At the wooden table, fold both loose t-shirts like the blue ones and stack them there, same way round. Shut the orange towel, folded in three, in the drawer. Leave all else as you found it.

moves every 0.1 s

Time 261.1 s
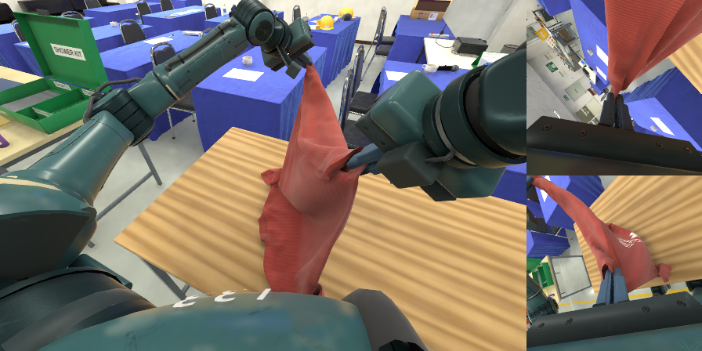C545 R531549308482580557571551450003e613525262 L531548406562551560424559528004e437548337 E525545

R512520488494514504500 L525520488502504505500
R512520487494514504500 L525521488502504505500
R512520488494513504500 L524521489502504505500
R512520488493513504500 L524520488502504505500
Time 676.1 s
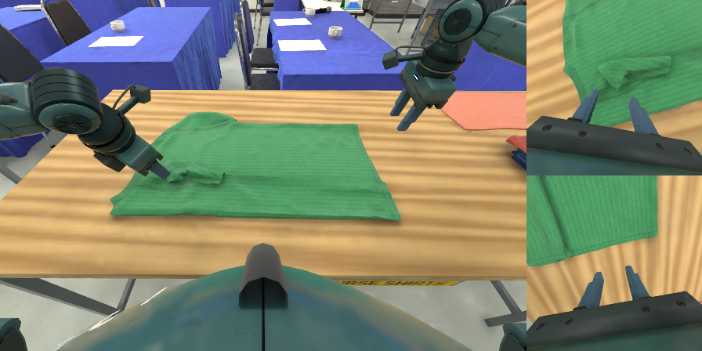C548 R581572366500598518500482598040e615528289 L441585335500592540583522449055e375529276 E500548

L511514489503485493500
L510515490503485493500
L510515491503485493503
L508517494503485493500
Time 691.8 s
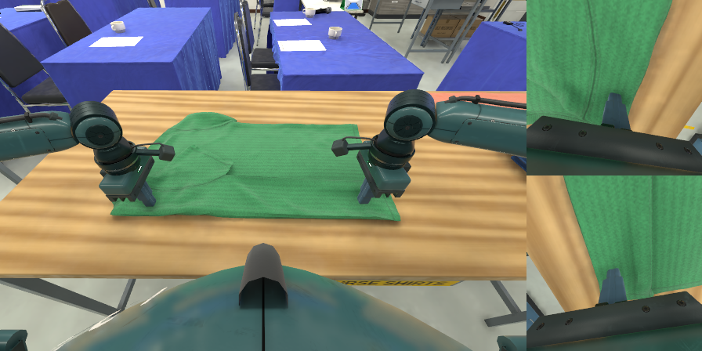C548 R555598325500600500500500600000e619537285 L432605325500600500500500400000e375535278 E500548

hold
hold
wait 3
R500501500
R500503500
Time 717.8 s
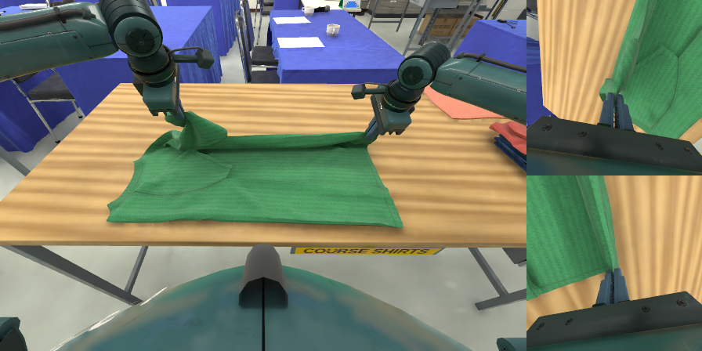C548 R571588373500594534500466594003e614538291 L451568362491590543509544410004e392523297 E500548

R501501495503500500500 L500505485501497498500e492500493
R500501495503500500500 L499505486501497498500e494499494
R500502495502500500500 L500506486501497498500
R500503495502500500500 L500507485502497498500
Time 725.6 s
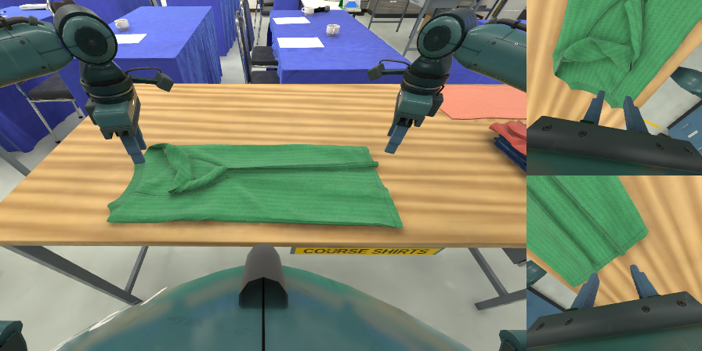C548 R572578353502600499548500588060e615533290 L435578338491600497530500405038e383528288 E500548

R487506519496511499500 L517509516499501504500
R487506517496511499505 L516508515499501504500
R488506516496512499500e478497519 L515508515499502505500
R489507515496512499505 L514509514499503505504
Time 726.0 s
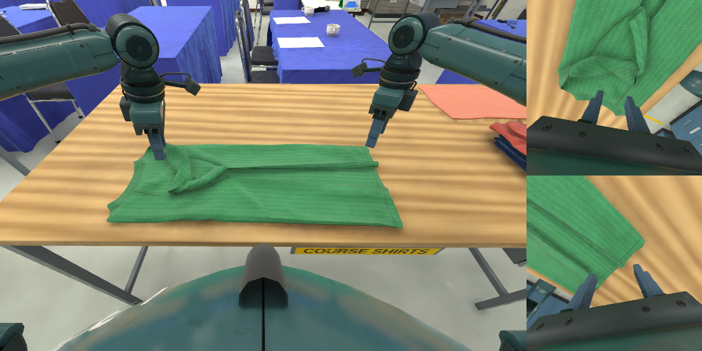C548 R567581360502600491563505578070e605532299 L442581345484599495528500404042e392528297 E500548

R490507513496512499500 L513509512498502504500
R490508511495512499505 L512509511498502504500
R491507510495511499500 L511509511499502504500e518499512
R492507508496511499505 L509510510499502504504e518498511
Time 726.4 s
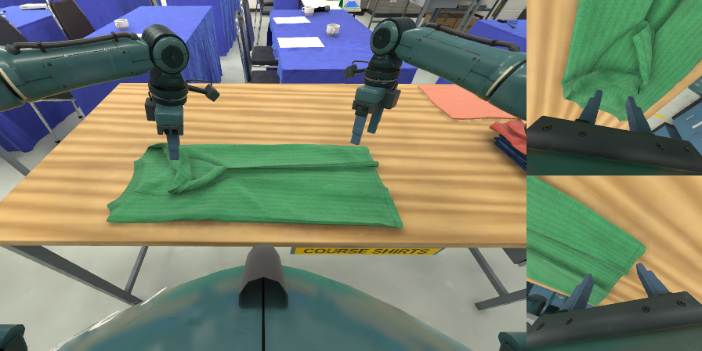C548 R563584365501599483576510565080e596533306 L447585350478597493525499403046e401528304 E500548

R493508505496512499500 L508509509499502504500e517500510
R494509504496513498504 L507509508499501504500e514504508
R494509503496513496500 L506510507499501504500
R494509502495514495504 L505511506499501504500
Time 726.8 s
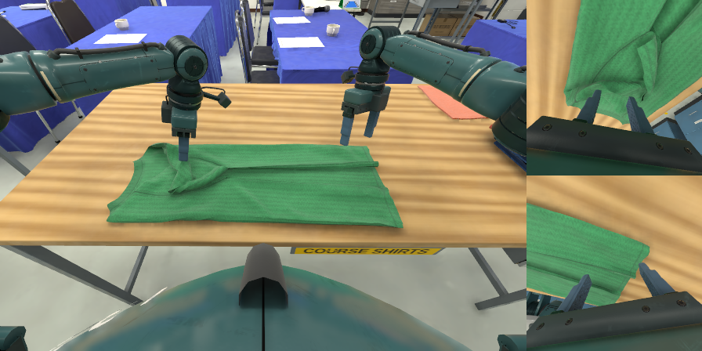C548 R560588367501597476587511548089e589535309 L450590353472596492523498403046e408529308 E500548

R495509502495514495500 L505510506500500504500
R495510502496514495504 L505510506500500504500
R495511502496514495500 L505511505499500504500
R496511501495514495503 L504511505499501504500
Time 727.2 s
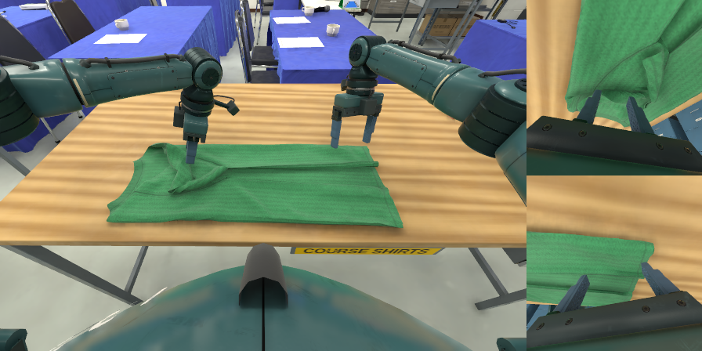C548 R558592367502595469595508529093e581538313 L452594355466594491523499403046e414531311 E500548

R497511501495514495500 L503511505500501503500
R497512501495514495504 L502511504500500503500
R497513501495514495500 L502512503499500504500
R498512501496513496500 L501511502499500504500
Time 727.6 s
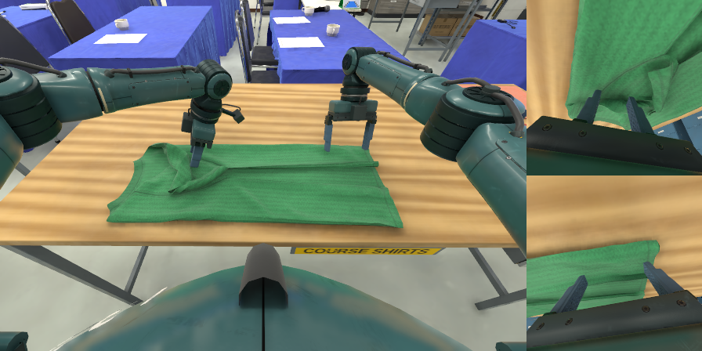C548 R557598368500592460600502505100e570542315 L453599357460591490522499403046e419534313 E500548

R499507501498508498500 L501507501
hold
R500500500
hold
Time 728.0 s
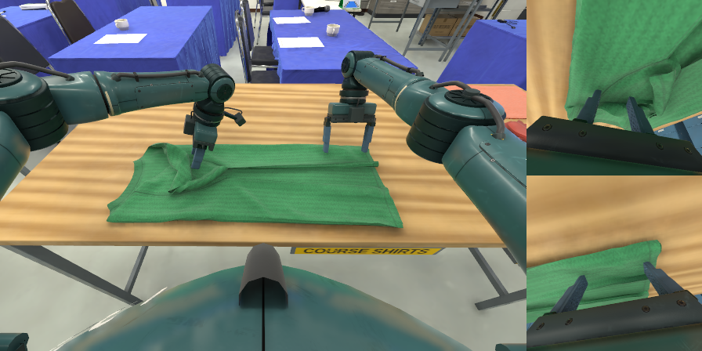C548 R556599368499591459600501500100e565543316 L453601357459591490522499403046e420535313 E500548

hold
hold
R500501496500500499500 L494500498
R501501491 L489500497
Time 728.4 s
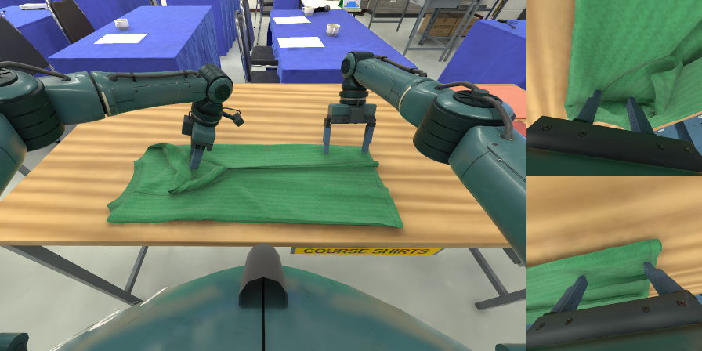C548 R556600367500591459600500500100e568543315 L451601357460591490522499403046e419535313 E500548

R501501489 L487500497
R500501489 L487500497
R500501489 L487501496
R500501490e516497495 L487500496e490495495
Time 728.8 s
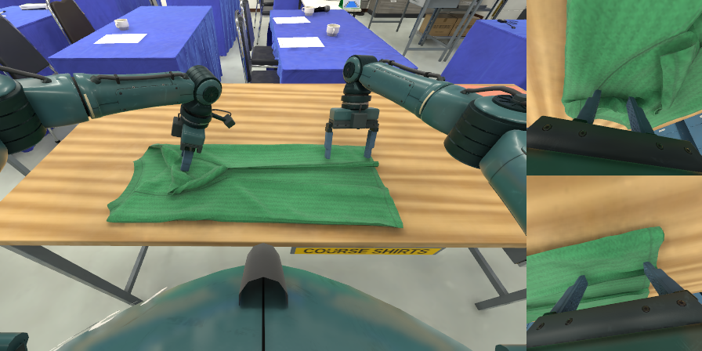C548 R557600362500591460600500500100e579543313 L446601355460591490522499403046e414535311 E500548

R500501490 L487500496
R500501491 L487500497
R500501491 L487501497
R500500492 L487500496
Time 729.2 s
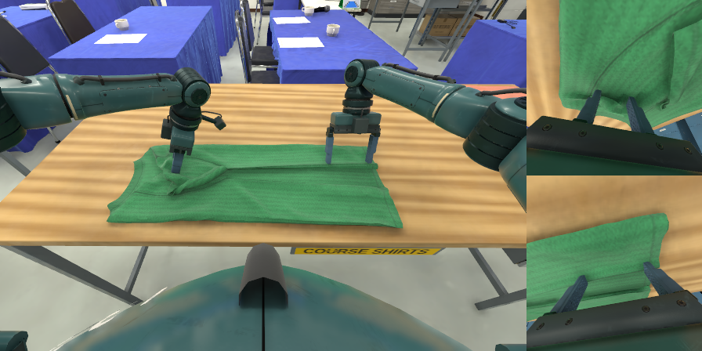C548 R557601358500591460600500500100e585543311 L441601354460591490522499403046e409534309 E500548

R500500492 L487500496
R500501492 L487500496
R501501493 L487500496
R500501493 L487500496
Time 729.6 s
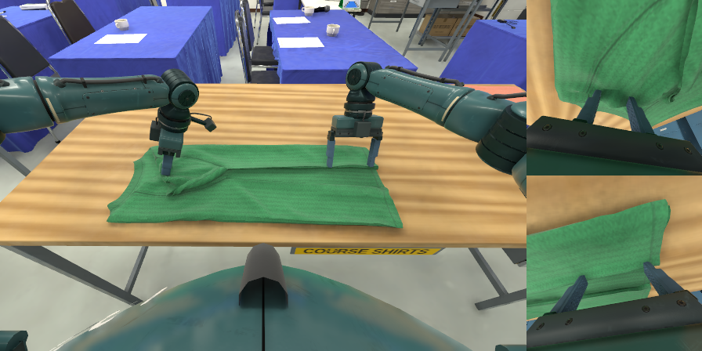C548 R557601355500592460600500500100e589543309 L434601352460591490522499403046e404534306 E500548

R500501492 L487501496
R500500492 L487501497
R500500492 L487500497
R500500492 L486500496
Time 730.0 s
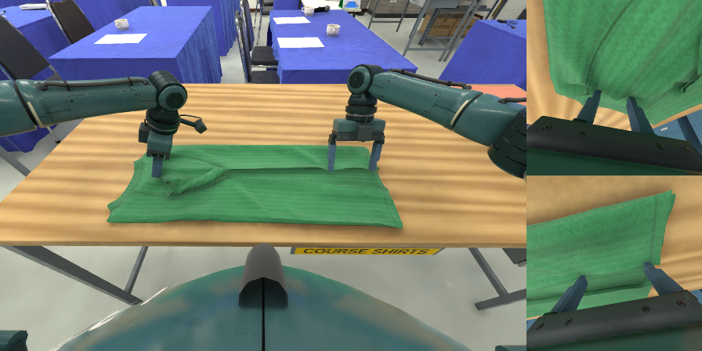C548 R557601351500591460600500500100e592544307 L428601350459591490522499402046e400534303 E500548

R500500491 L485500496501500500500
R500499491 L484500496
R500499491 L485500496
R500500492 L487500497
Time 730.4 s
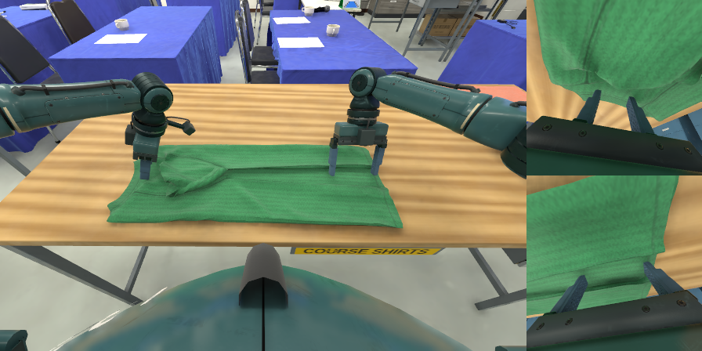C548 R557601347500591460600500500100e596544305 L421601349460591491522500403046e395534300 E500548

R500500493 L490500498499501500500
R500499493501500500496 L493499499499501499500
R500498494503499500500 L495498500499502497500
R501496494504498500493 L497496500500503495500e494496495
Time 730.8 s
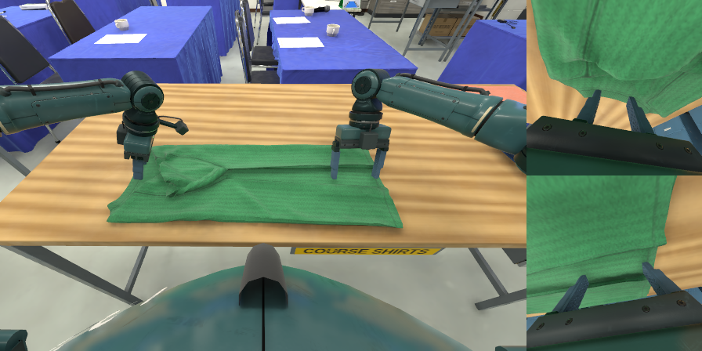C548 R557600344500593462600500501092e599544303 L419601348462592490520498402046e392534298 E500548

R502493495505497501500 L498494500499503495500e494493494
R503491495505498501496 L498492500499503494500e494495494
R504490496505498501500e511491493 L498490500499503494500
R504488496505498501496 L498488500499503494500
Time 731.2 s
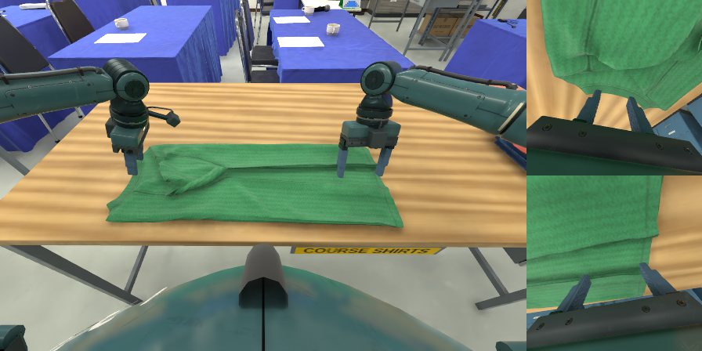C548 R558595342500595470600501505084e604540300 L418596348470595491515495401046e389531295 E500548

R505486496505498500500 L499487500499503495500
R506485497505498500497 L500486500498503495497
R506484498505498501500 L499485500498503494500
R505485498505498501500 L499485500499503494500
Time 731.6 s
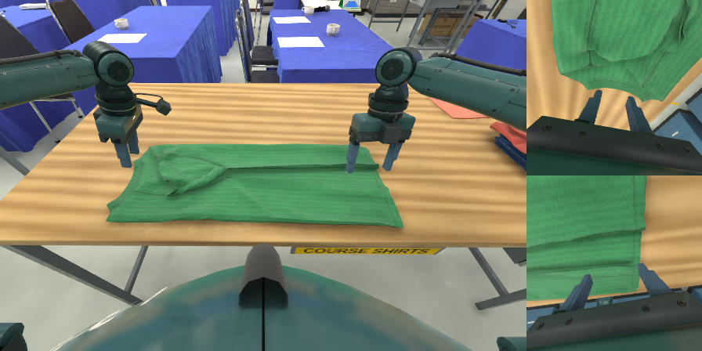C548 R561589341500597478600501508081e609537296 L417590349478597490510492401043e387529293 E500548

R503490499 L500490500
hold
hold
hold
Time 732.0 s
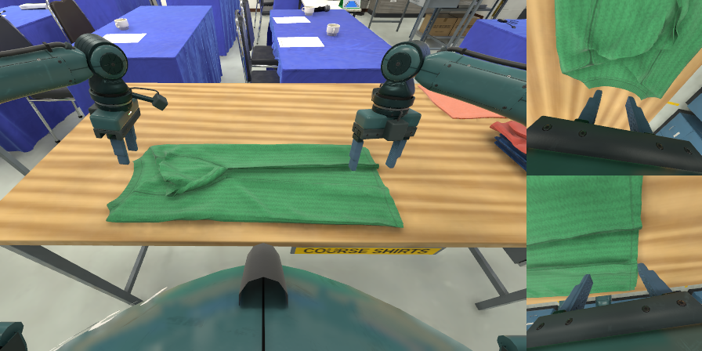C548 R561587341500598479600501508081e610536295 L417588348479597490509491401043e386528292 E500548

R503499499501501500495 L515500503498506496503
R506498498502501500490 L529500506497512493505
R508497497503501500500 L533500507497514491500
R508497496503502500495 L531500507497513491500
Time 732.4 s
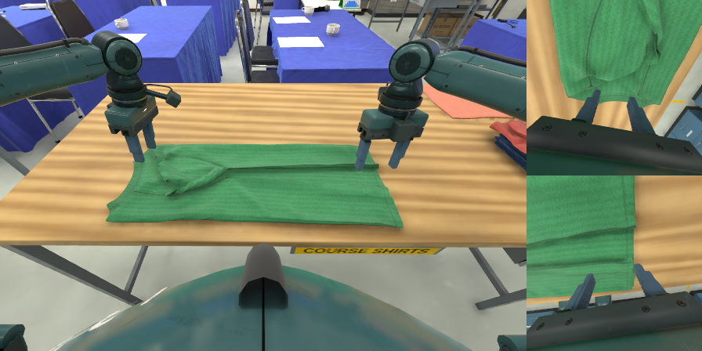C548 R564586340500598482600501507067e612536293 L429588351488599488491487401048e390529296 E500548

R508496496502502500500 L529500506496513491500
R508497495502502500495 L528500505496514491504
R509497494503502499500 L525500504497513491500e512500510
R509496494503502499496 L523500503497513491500
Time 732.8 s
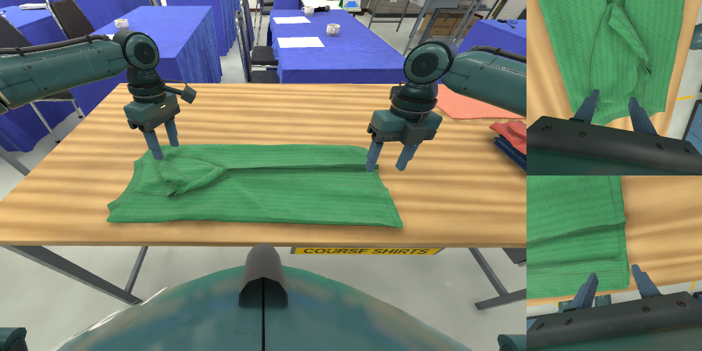C548 R568585338500599487600500504057e616536288 L441589353498599484469484406052e396531301 E500548

R509496493502502500500 L520500503497513491500
R510497493502501500495 L518501503497513491503
R510496493502501500500 L516500502497513491500
R510496492502502500496 L514500501497513491500
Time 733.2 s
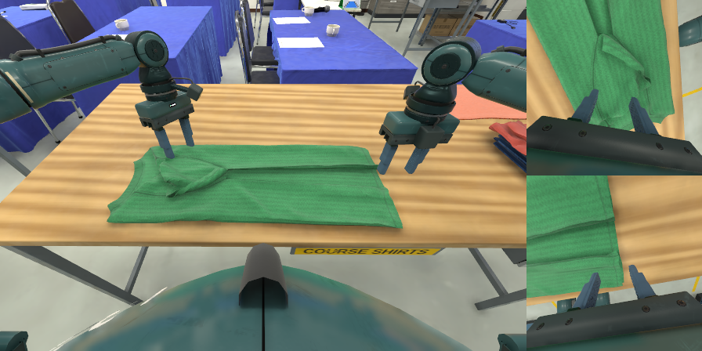C548 R572584335500599490600500501048e620535283 L448589354508597478449485415055e400533304 E500548

R511496491503502500500 L511503500497513491500
R511496491504501500496 L509506499498513490500
R511496489504500500500 L507512499498512490500
R512496487504500500497 L506518499498512489503
